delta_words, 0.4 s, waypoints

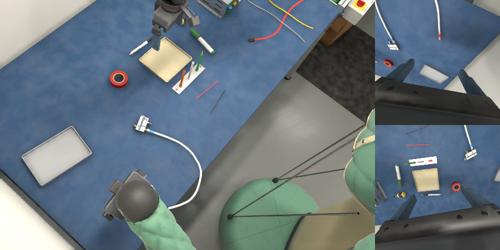R 63 849 679, 0 100 0, -54 0 -84, 110. L -45 942 218, -22 93 29, -56 13 -82, 110. Camera 1112, 13 90 41, 99 -14 0

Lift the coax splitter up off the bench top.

R right 0 tipaway 0 L left 7 up 3 away 7 tipaway 2 tipleft 2
